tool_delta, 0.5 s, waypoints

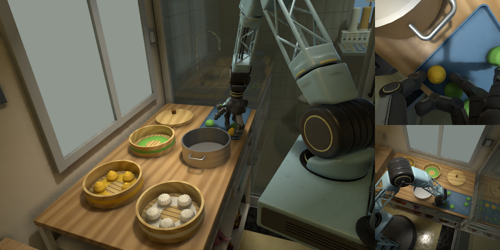R 173 623 1150, -11 99 0, -36 -4 93, 53, tips 0 -38 176, 30 126 156, 0 38 178, -30 -25 119. Camera 654, -4 45 89, 100 8 0

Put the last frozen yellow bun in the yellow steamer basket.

R500500502500500500487t500510500i500499500m500494501r500500500
